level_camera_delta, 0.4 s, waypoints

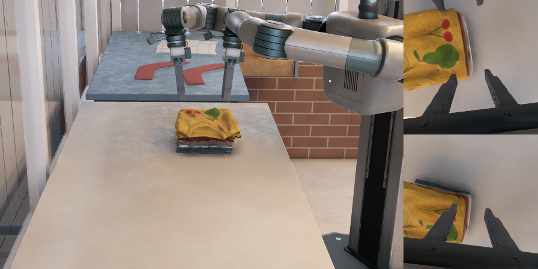R -56 669 2179, 11 98 -16, -3 17 99, 60. L 93 670 2182, -10 98 -17, -3 17 99, 60. Base. Camera 792, 1 35 94, 100 -2 0

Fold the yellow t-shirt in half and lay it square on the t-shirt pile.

R501425483518500500510 L500425483517500501510 B499500500
